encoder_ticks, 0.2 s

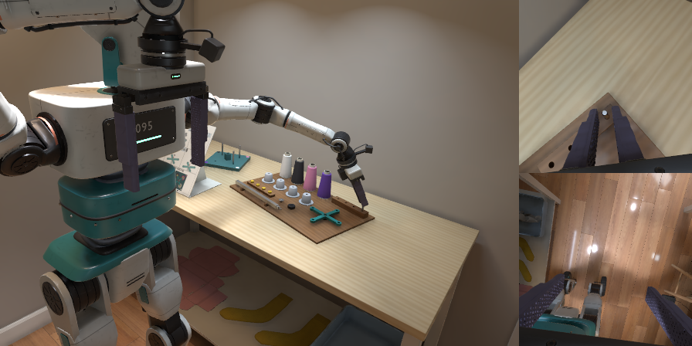R joints 151 28 -122 87 -39 97 -133, 410 -162 458, 0 0 -100, 0 -100 0, 128. L joints 41 81 -56 64 -103 49 -151, 458 739 74, 36 31 -88, 66 -75 0, 22. Torso joints 400. Base. Camera 849 -547 701, -51 76 -39, 81 58 6
3761,2363,658,3038,1599,3150,535,128,2513,2972,1416,2778,873,2600,327,22,400,0,0,2048

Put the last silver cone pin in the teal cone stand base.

3761,2363,658,3038,1599,3150,535,128,2513,2972,1416,2778,873,2600,327,0,400,0,0,2048
